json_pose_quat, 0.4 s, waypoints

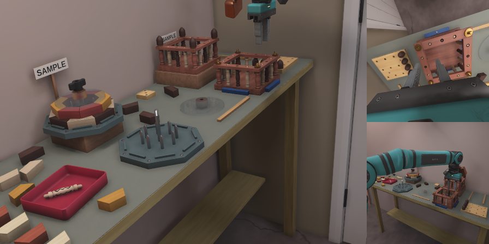R 762 -73 1006, 0 1 -100, -23 97 1, 38. Camera -127 950 1324, 73 -55 -41, -63 -77 -9
{"arm": {"position": [0.762, -0.073, 1.006], "rotation": [0.000, -0.117, 0.993, 0.004], "gripper": 0.038}}

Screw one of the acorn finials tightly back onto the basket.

{"arm": {"position": [0.772, -0.169, 0.984], "rotation": [0.001, -0.097, 0.995, 0.001]}}
